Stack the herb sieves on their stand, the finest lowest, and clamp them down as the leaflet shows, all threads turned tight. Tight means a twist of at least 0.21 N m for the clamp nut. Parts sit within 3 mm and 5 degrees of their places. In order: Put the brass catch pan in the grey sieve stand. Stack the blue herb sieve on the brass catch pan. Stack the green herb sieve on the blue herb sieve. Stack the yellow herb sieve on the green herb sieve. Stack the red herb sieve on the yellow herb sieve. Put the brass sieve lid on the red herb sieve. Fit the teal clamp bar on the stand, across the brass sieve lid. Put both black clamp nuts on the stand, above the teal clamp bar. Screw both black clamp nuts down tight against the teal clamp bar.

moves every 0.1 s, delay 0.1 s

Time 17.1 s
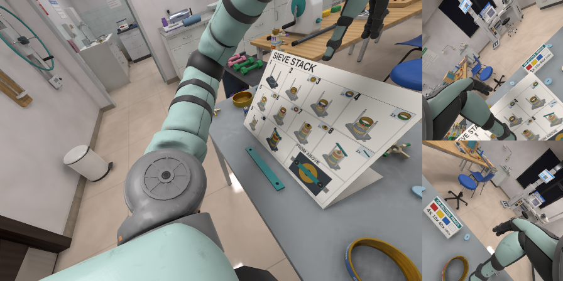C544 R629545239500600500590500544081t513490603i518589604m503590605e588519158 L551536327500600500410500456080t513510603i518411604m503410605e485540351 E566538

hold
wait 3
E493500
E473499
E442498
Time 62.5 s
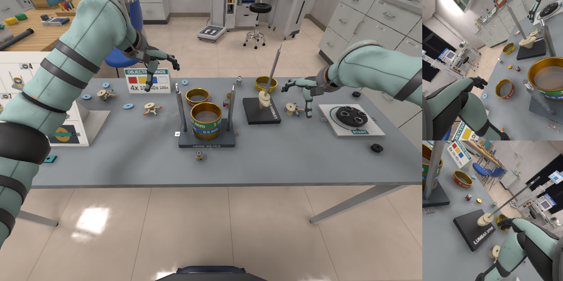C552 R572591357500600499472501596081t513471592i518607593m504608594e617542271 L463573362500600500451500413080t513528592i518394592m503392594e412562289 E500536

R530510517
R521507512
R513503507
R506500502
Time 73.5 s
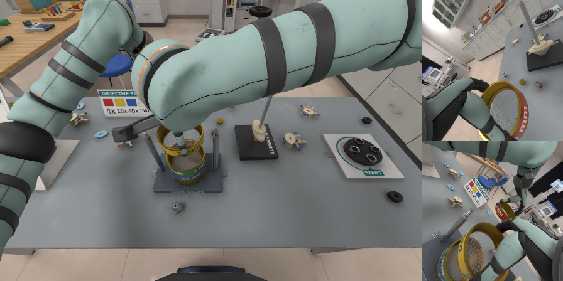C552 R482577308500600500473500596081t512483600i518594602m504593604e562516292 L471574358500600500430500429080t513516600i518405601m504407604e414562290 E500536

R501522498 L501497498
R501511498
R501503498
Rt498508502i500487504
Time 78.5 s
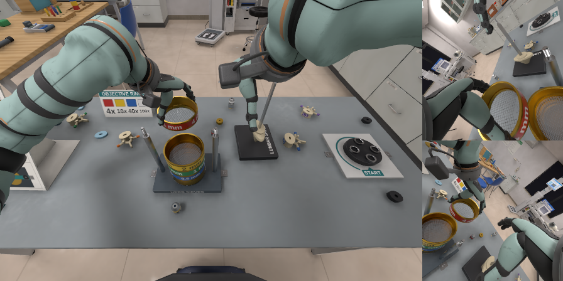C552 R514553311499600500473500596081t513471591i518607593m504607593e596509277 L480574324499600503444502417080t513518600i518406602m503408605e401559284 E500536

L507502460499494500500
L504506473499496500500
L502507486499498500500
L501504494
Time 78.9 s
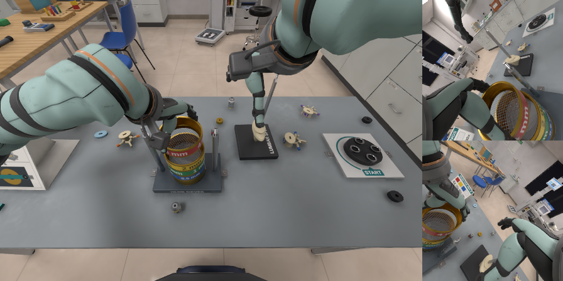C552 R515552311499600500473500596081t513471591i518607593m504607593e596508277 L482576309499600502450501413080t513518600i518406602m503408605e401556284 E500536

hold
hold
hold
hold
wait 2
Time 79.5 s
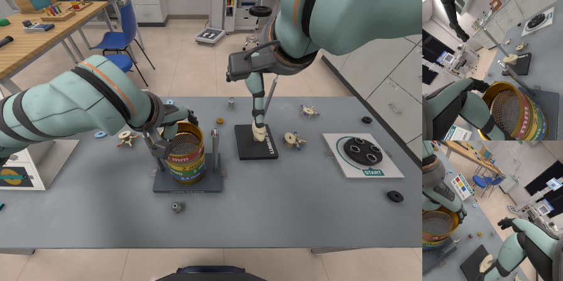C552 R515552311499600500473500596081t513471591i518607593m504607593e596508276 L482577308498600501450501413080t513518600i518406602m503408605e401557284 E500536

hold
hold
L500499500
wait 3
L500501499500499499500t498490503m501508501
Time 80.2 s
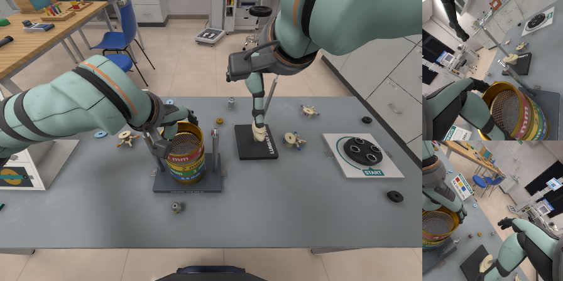C552 R515552311499600500473500596081t513471591i518607593m504607593e596508276 L482577309498600501450501413080t513518600i518406602m503408605e401557284 E500536

L500504499
L501506499499500499500
L501506499
L500504499
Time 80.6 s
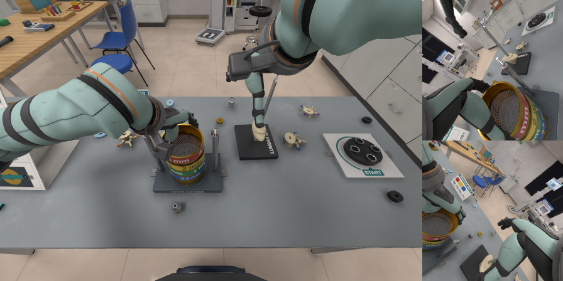C552 R515552311499600500473500596081t513471591i518607593m504607593e596508277 L483580309500600501451500413080t513518600i518406602m503408605e400559284 E500536

L500502499
L500500499
hold
hold
hold
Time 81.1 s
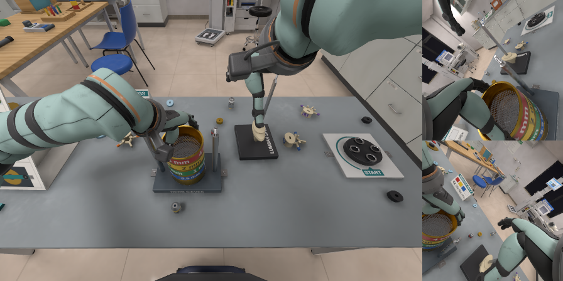C552 R515552311499600500473500596081t513471591i518607593m504607593e596508277 L482581309500600500451500413080t513519599i518404601m504407605e400560283 E500536

hold
Lt499495502i499506502m501504501
L500498499t501500500i500500501m500500501
Lt500501499i500499499m500499499
L500497499t500501499i500499499m500499499
L501496498t498502499i500499499m500498498
L501495498t499502498i500497498m500497498
L500493498t501507495i500493495m500490493
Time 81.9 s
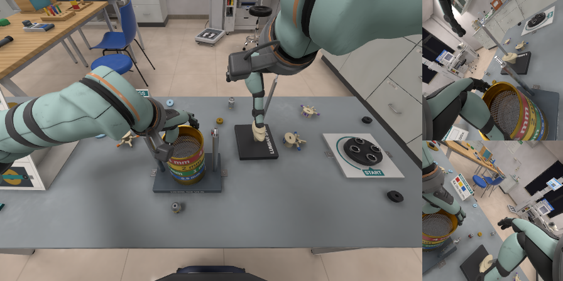C552 R515552311499600500473500596081t513471591i518607593m504607593e596508277 L483580309500600501451501413080t512520598i518403600m503406603e400560283 E500536

L498489500t499508494i500490493m500487491
L490482503t501505495
L480478507t500503498m500495496e486493491
L467482513500496500500t501501499e478497484
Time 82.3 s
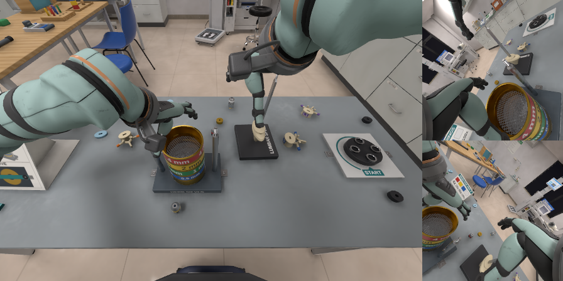C552 R515552311499600500473500596081t513471591i518607593m504607593e596508277 L478574311500600501451501413080t512528592i519393593m503393594e397555281 E500536

L456489520500492500500i499500499e473499478
L454493526500488500500e477500479
L458494532500485500500e486500486
L463495538500484500500e494501494
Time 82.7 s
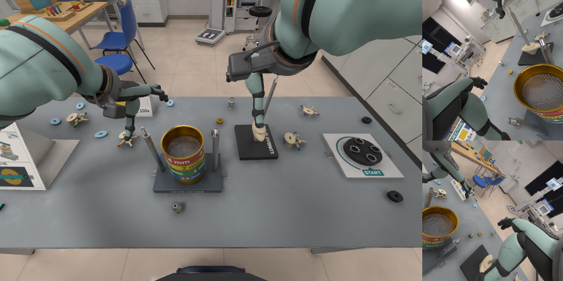C552 R515552311499600500473500596081t513471591i518607593m504607593e596509277 L461571320501600500463500407080t513529592i518393592m503392594e389555274 E500536

L468496542500485501500
L471496545500485501500
L472495546501484501500
L471494546501484501500
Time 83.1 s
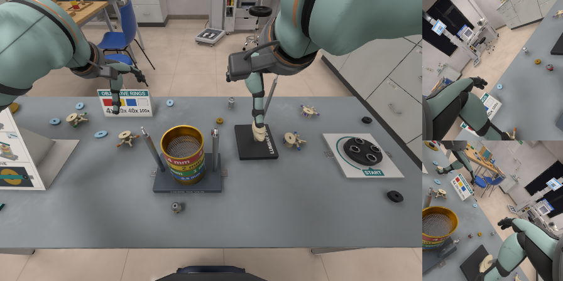C552 R515552311499600500473500596081t513471591i518607593m504607593e596508276 L444569342501600499489499401080t513529592i518393592m503392594e389554275 E500536

L470493545501484501500
L470493543501484500500
L469492542502484500500
L467490541502484501500
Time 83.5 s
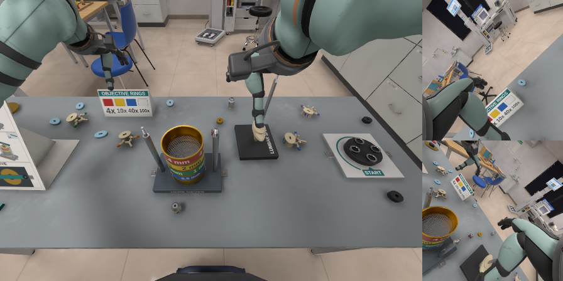C552 R515552311499600500473500596081t513471591i518607593m504607593e596508276 L430566361502600499513499401080t513529592i518393592m503392594e396552281 E500536

L467490540501485501500
L471491536501491501500
L475492530501496502500
L482493521
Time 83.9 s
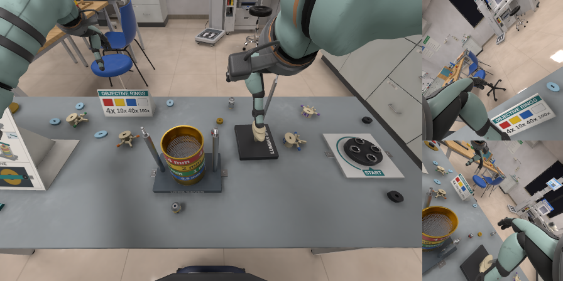C552 R515552311499600500473500596081t513471591i518607593m504607593e596508276 L416563377501600499527498404080t513529592i518393592m503392594e406546288 E500536

L490495513
L496496505
hold
hold
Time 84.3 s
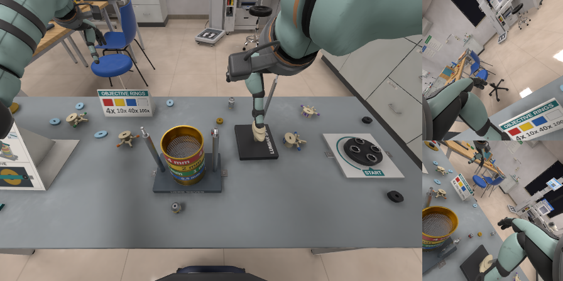C552 R515552310499600500473500596081t513471591i518607593m504607593e596508276 L413562381500600499528499404080t513529592i518393592m503392594e410544289 E500536

hold
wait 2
L502498498
hold
hold
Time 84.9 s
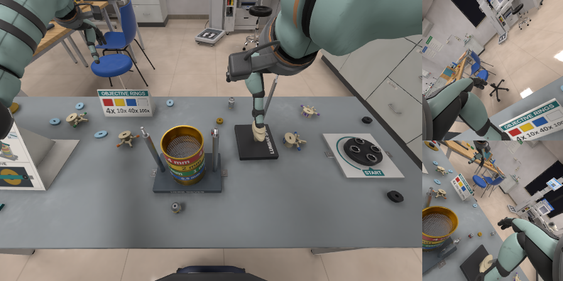C552 R515552310499600500473500596081t513471591i518607593m504607593e596508276 L413562381500600500528500404080t513529592i518393592m503392594e410544289 E500536

hold
B500501500
B499504499
B497509497
B495514495
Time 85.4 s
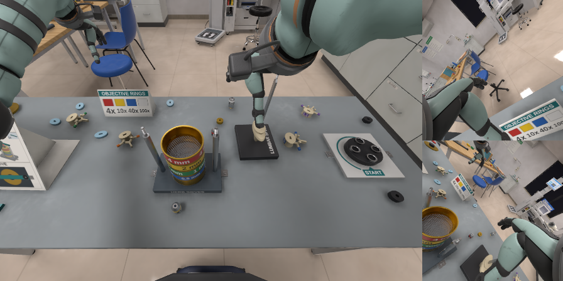C552 R515552310499600500473500596081t513471591i518607593m504607593e595508276 L413562381500600500528500404080t513529592i518393592m503392594e409544289 E500536

B493518494
B492522493
B491527492
B490531490
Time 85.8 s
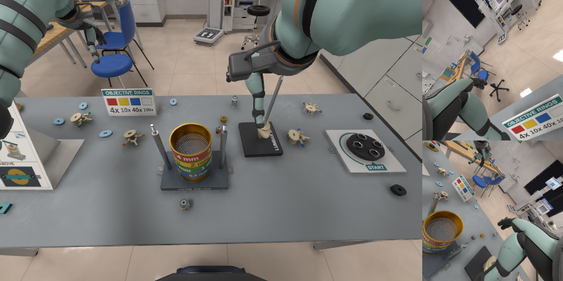C552 R515552310499600500473500596081t513471591i518607593m504607593e594508275 L413562381500600500528500404080t513529592i518393592m503392594e408544289 E500536

B488535489
B487539488
B485542486
B484546485
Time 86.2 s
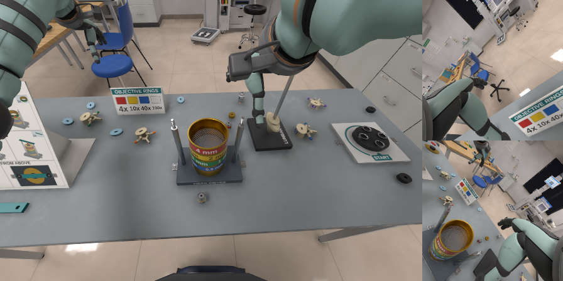C552 R515552310499600500473500596081t513471591i518607593m504607593e594508275 L413562381500600500528500404080t513529592i518393592m503392594e408544289 E500536

B483550484
B483553483
B482556482
B480558482
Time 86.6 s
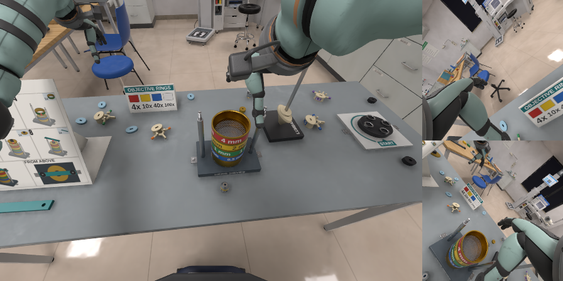C552 R515552311499600500473500596081t513471591i518607593m504607593e593508275 L413562381500600500528500404080t513529592i518393592m503392594e407544289 E500536

B479561481
B479563480
B479565479
B478566479
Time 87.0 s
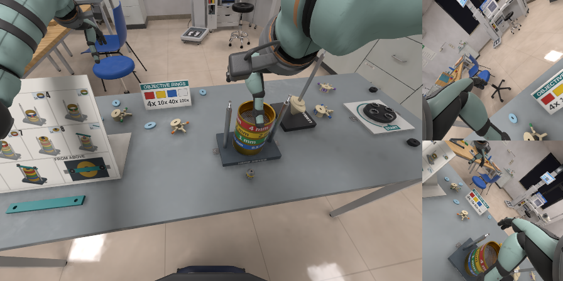C552 R515552311499600500473500596081t513471591i518607593m504607593e593508274 L413562381500600500528500404080t513529592i518393592m503392594e407544289 E500536

B478567478
B477568478
B477569478
B477570478
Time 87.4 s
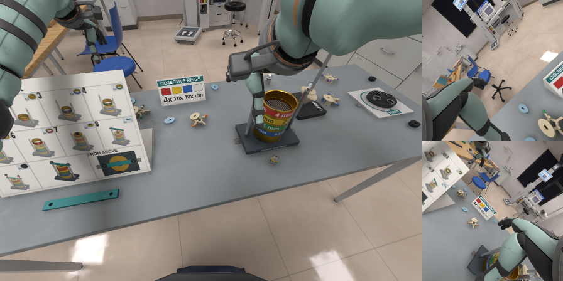C552 R515552311499600500473500596081t513471591i518607593m504607593e593508274 L413562381500600500528500404080t513529592i518393592m503392594e407544289 E500536

B477570478
B477570478
B478569478
B478567478
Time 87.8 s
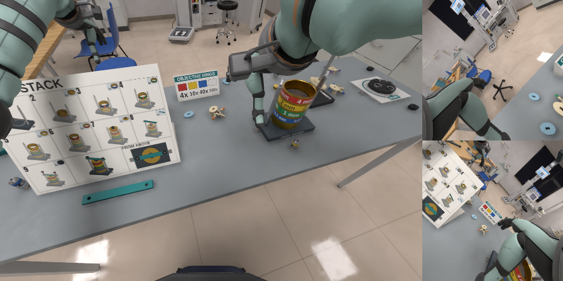C552 R515552311499600500473500596081t513471591i518607593m504607593e593508274 L413562381500600500528500404080t513529592i518393592m503392594e407544289 E500536

B478566478
B478565479
B479564480
B480561481
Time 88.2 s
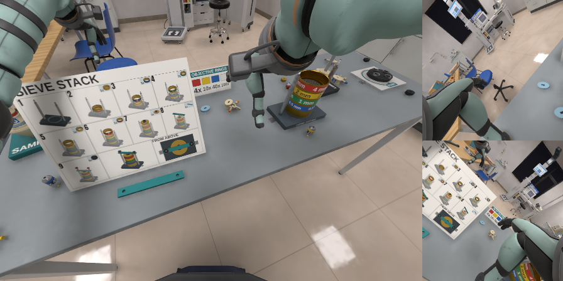C552 R515552311499600500473500596081t513471591i518607593m504607593e593508275 L413562381500600500528500404080t513529592i518393592m503392594e408544289 E500536

B480559481
B481556482
B482553483
B483551484
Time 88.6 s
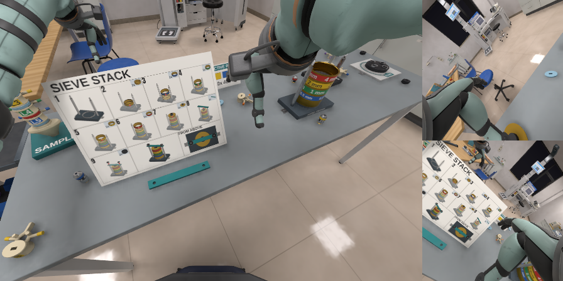C552 R515552311500600500473500596081t513471591i518607593m504607593e594508275 L413562381500600500528500404080t513529592i518393592m503392594e409544289 E500536

B484547485
B485543486
B487540487
B488536488
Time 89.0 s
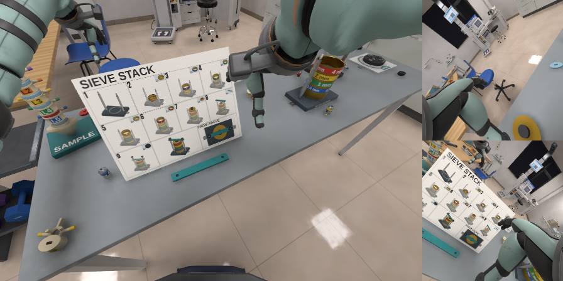C552 R515552311500600500473500596081t513471591i518607593m504607593e595508275 L413562381500600500528500404080t513529592i518393592m503392594e409544289 E500536

B489532490
B490528491
B492523492
B494519494
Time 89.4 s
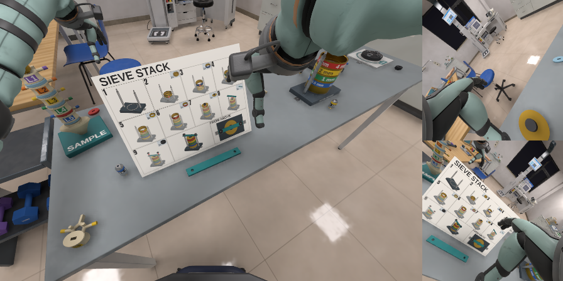C552 R515552311500600500473500596081t513471591i518607593m504607593e596508276 L413562381500600500528500404080t513529592i518393592m503392594e410544290 E500536

B495515496
B496510497
B498505498
hold
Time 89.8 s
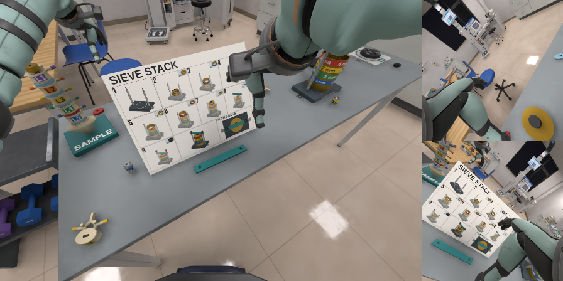C552 R515552311500600500473500596081t513471591i518607593m504607593e597508276 L413562381500600500528500404080t513529592i518393592m503392594e411544290 E500536

hold
hold
hold
hold
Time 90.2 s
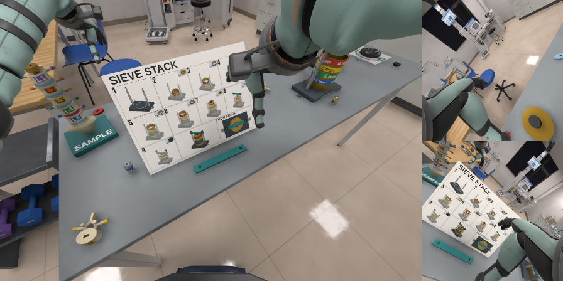C552 R515552311499600500473500596081t513471591i518607593m504607593e596508276 L413562381500600500528500404080t513529592i518393592m503392594e410544289 E500536

Rt500501501m500499501
Rt500504504i498496504m499489503
Rt500509508i496490508m499455501
Rt500514510i495485510m501437481
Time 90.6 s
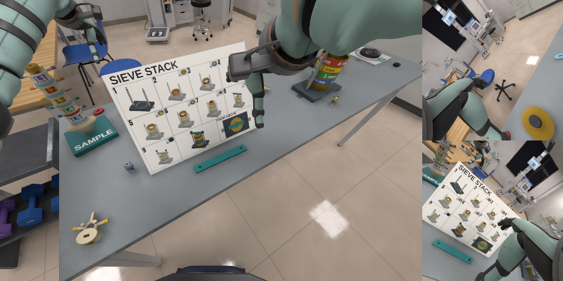C552 R515552310499600500473500596081t513472593i518606593m504604595e596508276 L413562381500600500528500404080t513529592i518393592m503392594e410544289 E500536

Rt500514508i497485508m502447468
Rm502474472
hold
Rm500498494
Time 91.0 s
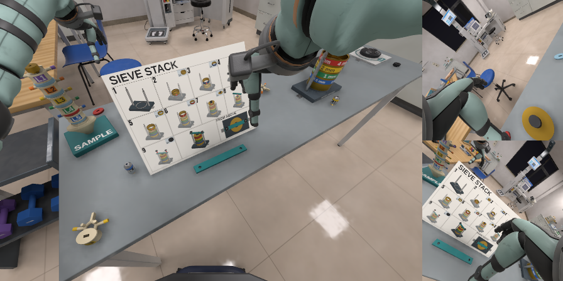C552 R515552310499600500473500596064t513488603i513590604m505538567e596508276 L413562381500600500528500404080t513529592i518393592m503392594e410544289 E500536

Rm500499496
R500503500t500505501i500496501 L501502498t500495503i500504503m500506504
R499512502500499500500t500509500i500491499 L501511499t500491507i500510508m500511508
R497523504500497500500t500511496i500489495 L501522500t500489507i500511508m500512508
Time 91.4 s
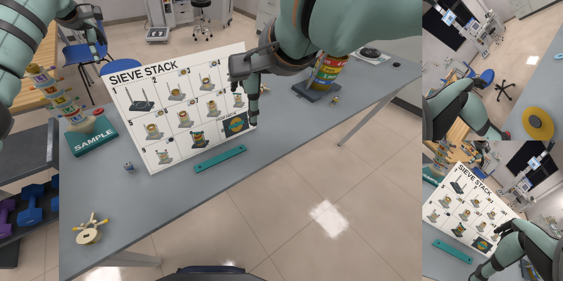C552 R515554311499600500473500596057t513492604i513586605m505537563e596510277 L413563381500600500528500404080t513527593i518395594m503396596e410545289 E500536

R496535507500496500500t500513489i500487487 L502532500t500491505i500512508m500512507
R495543508500495500500t500512487i500489488 L501539501t500494503i500513507m500513505
R494546508500494500500t500511491i500492493 L500543501t500496502i500514504m500512502
R494547509500495500500t500503499i500499500 L499544500t500496502i500513502m500511501
